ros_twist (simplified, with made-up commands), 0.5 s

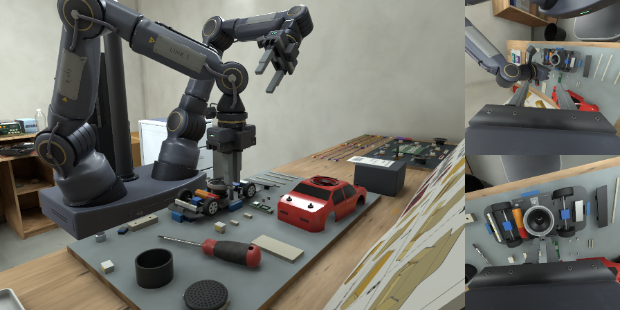R 447 6 86, -1 0 -100, 12 99 0, 13. L 428 161 308, -1 -70 -71, 1 71 -70, 56. Base. Camera 882 -495 298, -64 74 -23, 76 65 -1

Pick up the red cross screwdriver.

right_twist: {linear: {x: 0.093, y: -0.141, z: 0.056}, angular: {x: 0.01, y: 0.00, z: 0.30}}
right_gripper: {position: 0.045}
left_twist: {linear: {x: 0.000, y: 0.000, z: 0.000}, angular: {x: 0.00, y: 0.00, z: 0.00}}
left_gripper: {position: 0.056}
cmd_vel: {linear: {x: 0.000, y: 0.000}, angular: {z: 0.000}}
